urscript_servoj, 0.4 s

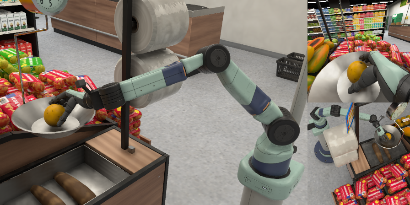R joints 53 50 30 60 -96 46 137, 621 -584 422, 60 -42 -68, -36 -90 25, 96, tips 15 -12 123, 21 104 125, 4 106 126, -13 107 122, -27 101 104. Camera 1157 315 957, -69 -58 -43, -66 75 6
servoj([0.9213, 0.8790, 0.5308, 1.0496, -1.6717, 0.7970, 2.3929])
rq_move(0)
set_thumb([0.015, -0.012, 0.123])
set_index([0.021, 0.104, 0.125])
set_middle([0.004, 0.106, 0.126])
set_ring([-0.013, 0.107, 0.122])
set_little([-0.027, 0.101, 0.104])

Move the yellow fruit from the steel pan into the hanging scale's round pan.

servoj([1.0032, 0.6614, 0.5630, 1.2669, -1.6019, 0.7983, 2.3935])
set_index([0.021, 0.106, 0.125])
set_ring([-0.013, 0.106, 0.122])
set_little([-0.028, 0.104, 0.102])
